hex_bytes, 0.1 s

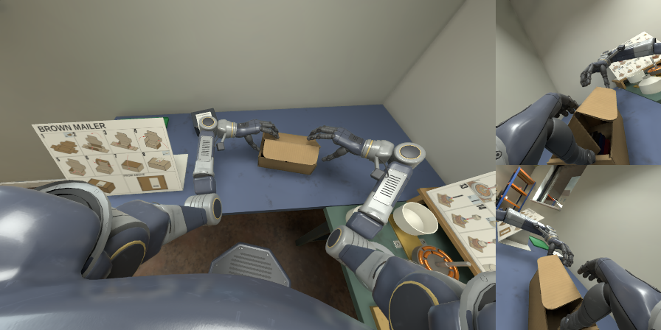R 258 479 379, -53 80 30, -60 -60 53, 87, tips 15 -4 125, 21 98 126, 4 98 125, -12 98 122, -27 95 107. L 77 519 442, 68 73 -7, -72 67 -17, 81, tips 15 1 124, 21 -95 126, 4 -95 125, -12 -96 121, -28 -96 107. Base. Head 12 57. Camera 1427, 0 84 54, 100 0 0

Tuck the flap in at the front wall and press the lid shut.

81C8187FF8627DB8D318C80080080080080080080080080080080080080080080080080080080080080027F800800800800800800800800800800800800800800800800800800800800
